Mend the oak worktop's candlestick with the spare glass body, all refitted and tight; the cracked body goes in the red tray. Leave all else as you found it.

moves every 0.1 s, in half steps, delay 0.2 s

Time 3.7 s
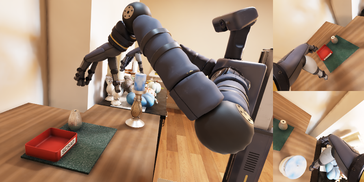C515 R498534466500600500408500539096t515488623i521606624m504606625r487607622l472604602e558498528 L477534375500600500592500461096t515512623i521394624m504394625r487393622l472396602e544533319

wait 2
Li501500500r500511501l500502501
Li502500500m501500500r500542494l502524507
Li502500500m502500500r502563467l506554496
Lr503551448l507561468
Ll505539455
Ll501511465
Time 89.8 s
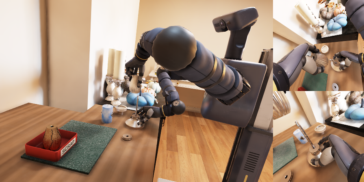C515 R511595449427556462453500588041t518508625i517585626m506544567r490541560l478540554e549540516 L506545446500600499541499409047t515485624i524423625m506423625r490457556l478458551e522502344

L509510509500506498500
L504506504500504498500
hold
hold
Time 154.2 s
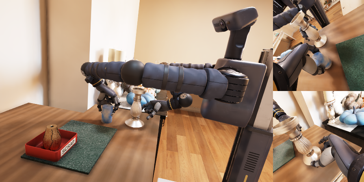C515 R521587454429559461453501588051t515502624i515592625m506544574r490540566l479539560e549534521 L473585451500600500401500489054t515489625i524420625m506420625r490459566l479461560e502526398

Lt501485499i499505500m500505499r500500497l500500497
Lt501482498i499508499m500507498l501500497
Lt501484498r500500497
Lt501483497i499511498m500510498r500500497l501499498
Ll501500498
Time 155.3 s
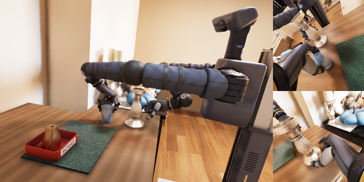C515 R521587454429559461453501588051t515502624i515592625m506544574r490540566l479539560e549534521 L473585451500600500401500489050t515487624i524422625m506422625r490460559l479460554e502525398

R502500500 L506404498r500499498l500499498e505448492
L512394499e507442490
L518392499e509448489
L526394498r499498499e509450485
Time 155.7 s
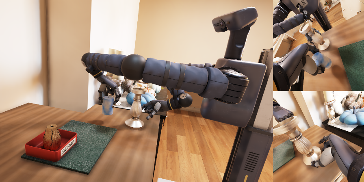C515 R521587454429559461453501588051t515502624i515592625m506544574r490540566l479539560e549534521 L473571451500600500401500489050t515487624i524422625m506422625r490459557l478459552e502519397

L534396498e511450483
L546402497e512452477
L558408498e514458469
L570422497e515460461
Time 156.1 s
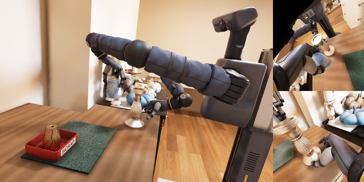C515 R521587454429559461453501588051t515502624i515592625m506544574r490540566l479539560e549534521 L479548450500600500401500489050t515487624i524422625m506422625r490457555l478458551e504507393

L582438495e515466455
L589466494e513478451
L585494494e509492453
L566514496e504502464
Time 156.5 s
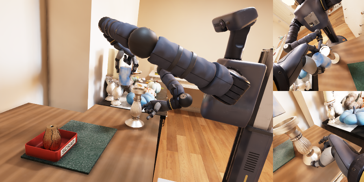C515 R521587454429559461453501588051t515502624i515592625m506544574r490540566l479539560e549534521 L493531449500600500401499489050t515487624i524422625m506422625r489457555l478458551e507499385

L544522499e502506476
L526522500
L514516499
L508508501
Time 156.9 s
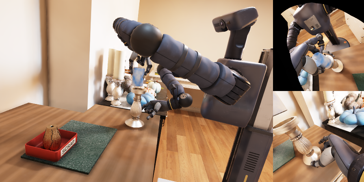C515 R521587454429559461453501588051t515502624i515592625m506544574r490540566l479539560e549534521 L508532448499600500401499489050t515487624i524422625m506422625r489457555l478458551e508498378

hold
hold
hold
hold
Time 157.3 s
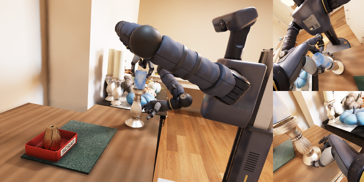C515 R521587454429559461453501588051t515502624i515592625m506544574r490540566l479539560e549534521 L510535448500600500401500489050t515487624i524422625m506422625r489457555l478458551e508499377

L502498500500500502500
L506498500499500510500
L508498501499500518500
L510498503499500520500
L510500503499498516500
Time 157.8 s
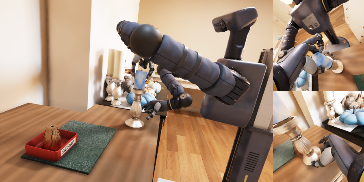C515 R521587454429559461453501588051t515502624i515592625m506544574r490540566l479539560e549534521 L510535448495600499401495489050t515487624i524422625m506422625r489457555l478458551e508498376

L506504502
L502508500500500502500
L502506500
L504502500500500498500
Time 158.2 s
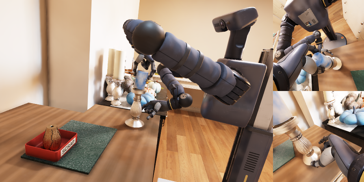C515 R521587454429559461453501588051t515502624i515592625m506544574r490540566l479539560e549534521 L512535449486599499402486488050t515487624i524422625m506422625r489457555l478458551e509496375

L500502500501500492500
L494502500501500484500
L488502497503500482500e496510502
L488504499503500482500
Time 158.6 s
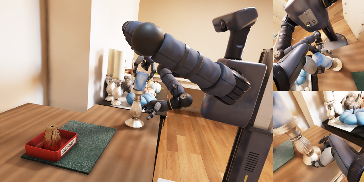C515 R521587454429558461453501588051t515502624i515592625m506544574r490540566l479539560e549534521 L512536449490599499401490489050t515487624i524423625m506422625r489457555l478458551e509497375

L492506499
L498508500
L500508500
L500508500
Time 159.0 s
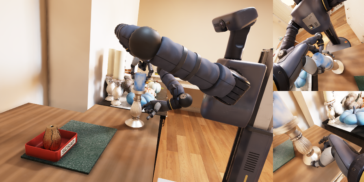C515 R521587454429559461453501588051t515502624i515592625m506544574r490540566l479539560e549534521 L510538449500600501401500488050t515487624i524423625m506423625r489457555l478458551e508500376

hold
L500504500
hold
L500498500
hold
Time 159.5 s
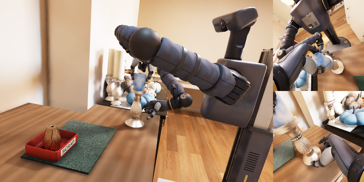C515 R521587454429558461453501588051t515502624i515592625m506544574r490540566l479539560e549534521 L510539449500600501401500488050t515487624i524423625m506423625r489457555l478458551e507501376

L500500500
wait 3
Lt501483498i500508499m500507498
Lt500492500i500503500m500503500
Lt500501500i500499500m500499500
Lt500502500i499498500m500498500
Lt500503500i500497500m500497500
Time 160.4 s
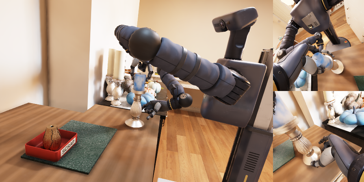C515 R521587454429559461453501588051t515502624i515592625m506544574r490540566l479539560e549534521 L510539449500600500401500488050t515488624i524423625m506423625r489457555l478458551e507501376

Lt500503500i500496500m500496500
Lt500503500i500495500m500495500r500501502l500501501
Lt500501500r500502506l501502505
Lr500502504l500501504
R510492505e498484500 L500484500t500501500i500497500m500497500r501503504l501502504
